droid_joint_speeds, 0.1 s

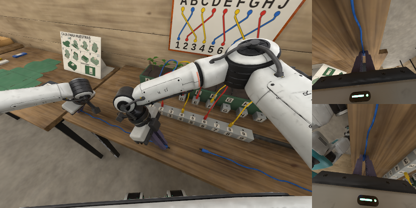R joints 97 -2 -110 93 -71 96 25, 314 -42 22, -20 -44 -87, 92 -40 0, 11. L joints 86 51 -103 102 -131 94 -59, 525 399 22, 28 57 -77, -90 43 -1, 11. Torso joints 316. Base. Camera 149 -3 463, 67 -3 -74, -5 -100 0

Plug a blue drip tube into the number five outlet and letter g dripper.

[0.20, 0.37, 0.23, 0.38, -0.04, -0.21, 0.08, 1.00, 0.09, 0.09, 0.28, 0.23, 0.24, 0.16, 0.47, 1.00, 0.001, 0.000, 0.000, 0.00]
